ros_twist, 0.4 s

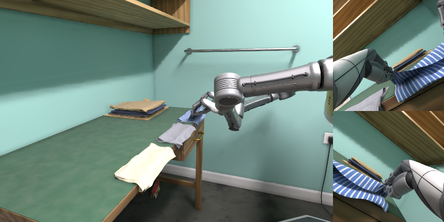R 769 -232 854, 78 13 -62, 61 11 79, 0, tips 17 40 133, 25 51 135, 5 52 136, -12 52 132. L 727 -15 854, 78 8 -61, -61 -7 -79, 0, tips 18 -45 135, 26 -56 136, 7 -51 135, -11 -51 131. Base. Camera 265 1093 1171, 48 -84 -25, -87 -50 -1

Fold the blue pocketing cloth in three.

right_twist: {linear: {x: -0.019, y: -0.003, z: -0.014}, angular: {x: 0.02, y: -0.04, z: 0.00}}
right_gripper: {position: 0.000}
right_thumb: {thumb_x: 0.000, thumb_y: 0.000, thumb_z: 0.000}
right_index: {index_x: 0.000, index_y: 0.000, index_z: 0.000}
right_middle: {middle_x: 0.000, middle_y: 0.000, middle_z: 0.000}
right_ring: {ring_x: 0.000, ring_y: 0.000, ring_z: 0.000}
left_twist: {linear: {x: -0.019, y: -0.003, z: -0.013}, angular: {x: 0.01, y: -0.05, z: 0.00}}
left_gripper: {position: 0.000}
left_thumb: {thumb_x: 0.000, thumb_y: 0.000, thumb_z: 0.000}
left_index: {index_x: 0.000, index_y: 0.000, index_z: 0.000}
left_middle: {middle_x: 0.000, middle_y: 0.000, middle_z: 0.000}
left_ring: {ring_x: 0.000, ring_y: 0.000, ring_z: 0.000}
cmd_vel: {linear: {x: 0.000, y: 0.000}, angular: {z: 0.000}}
